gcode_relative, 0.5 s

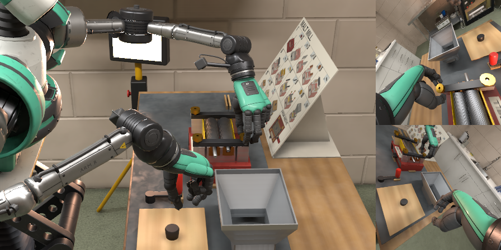R 414 -269 203, 0 0 -100, 82 57 0, 18, tips 15 31 124, 23 63 125, 6 64 125, -10 40 66, -21 39 60. L 571 71 145, -1 0 -100, -33 94 0, 29, tips 15 -25 124, 24 -69 125, 7 -69 125, -10 -40 64, -21 -39 59. Base. Camera 385 -1152 858, 3 87 -49, 100 -4 0

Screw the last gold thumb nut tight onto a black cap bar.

T1 G91 G1 X0.0 Y0.0 Z0.0 A0.0 B0.0 C0.0 S18.3
T2 G91 G1 X-0.9 Y-0.6 Z-0.3 A0.2 B0.3 C51.8 S29.6
T2 M100 (ring) 0.0 0.1 2.4
